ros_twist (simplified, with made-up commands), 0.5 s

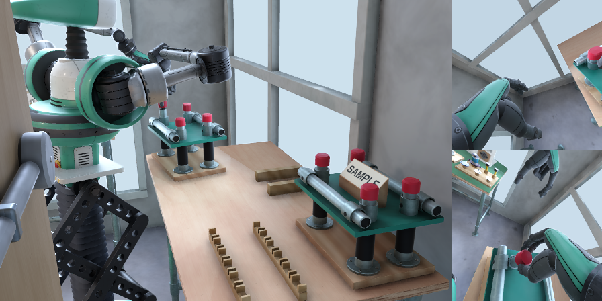R 398 143 230, -1 1 -100, 66 75 0, 26, tips 15 25 124, 25 66 125, 6 67 125, -10 43 56, -22 42 51. L 463 350 282, 0 1 -100, -99 16 0, 87, tips 15 4 124, 24 -98 125, 6 -98 125, -10 -41 66, -21 -39 59. Base. Camera -485 -1238 566, 62 72 -32, 75 -66 -3

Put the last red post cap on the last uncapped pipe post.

right_twist: {linear: {x: 0.001, y: -0.001, z: -0.041}, angular: {x: 0.01, y: 0.02, z: 0.00}}
right_gripper: {position: 0.011}
right_thumb: {thumb_x: 0.002, thumb_y: 0.000, thumb_z: -0.002}
right_index: {index_x: 0.000, index_y: 0.000, index_z: 0.000}
right_middle: {middle_x: 0.000, middle_y: 0.000, middle_z: 0.000}
right_ring: {ring_x: 0.000, ring_y: 0.000, ring_z: 0.000}
right_little: {little_x: 0.000, little_y: 0.000, little_z: 0.000}
left_twist: {linear: {x: 0.000, y: 0.000, z: 0.000}, angular: {x: 0.00, y: 0.00, z: 0.00}}
left_gripper: {position: 0.088}
left_thumb: {thumb_x: 0.000, thumb_y: 0.000, thumb_z: 0.000}
left_index: {index_x: 0.000, index_y: 0.000, index_z: 0.000}
left_middle: {middle_x: 0.000, middle_y: 0.000, middle_z: 0.000}
left_ring: {ring_x: 0.000, ring_y: 0.000, ring_z: 0.000}
left_little: {little_x: 0.000, little_y: 0.000, little_z: 0.000}
cmd_vel: {linear: {x: 0.000, y: 0.000}, angular: {z: 0.000}}
